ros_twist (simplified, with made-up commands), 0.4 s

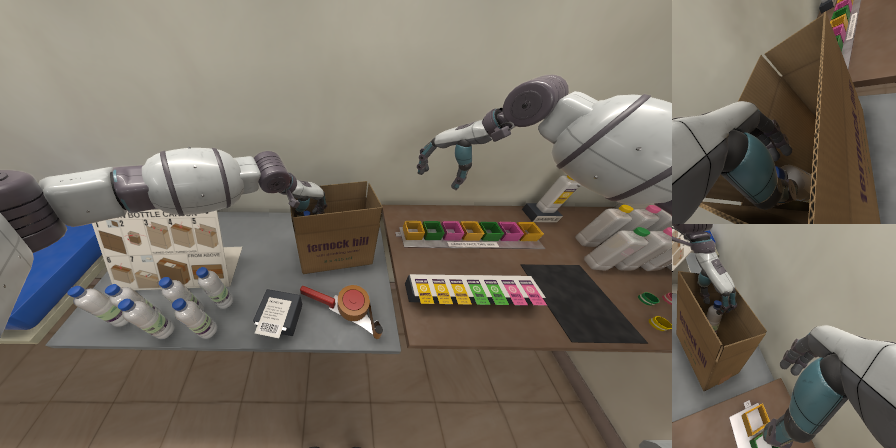R 692 -301 1162, 1 -1 -100, 77 63 0, 85, tips 21 5 153, 34 110 155, 9 111 155. L 712 93 979, 5 9 -99, -69 73 4, 39, tips 21 -29 153, 34 -87 155, 9 -90 154. Base. Head 0 46. Camera 133 0 1531, 70 0 -72, 0 -100 0

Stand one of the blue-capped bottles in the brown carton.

right_twist: {linear: {x: 0.000, y: 0.000, z: 0.000}, angular: {x: 0.00, y: 0.00, z: 0.00}}
right_gripper: {position: 0.085}
right_thumb: {thumb_x: 0.000, thumb_y: 0.000, thumb_z: 0.000}
right_index: {index_x: 0.000, index_y: 0.000, index_z: 0.000}
right_middle: {middle_x: 0.000, middle_y: 0.000, middle_z: 0.000}
left_twist: {linear: {x: 0.000, y: -0.003, z: 0.110}, angular: {x: 0.00, y: 0.00, z: 0.00}}
left_gripper: {position: 0.038}
left_thumb: {thumb_x: 0.000, thumb_y: 0.000, thumb_z: 0.000}
left_index: {index_x: 0.000, index_y: 0.000, index_z: 0.000}
left_middle: {middle_x: -0.002, middle_y: 0.003, middle_z: 0.000}
cmd_vel: {linear: {x: 0.000, y: 0.000}, angular: {z: 0.000}}
head: {pan: 0.00, tilt: 0.00}
